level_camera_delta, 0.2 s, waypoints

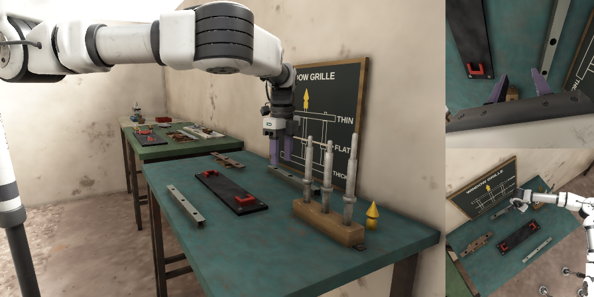R 166 212 748, 0 100 0, 77 0 63, 49. Base. Camera 323, -1 23 97, 100 2 0

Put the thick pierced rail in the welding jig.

R520515537500518499500 B500500500
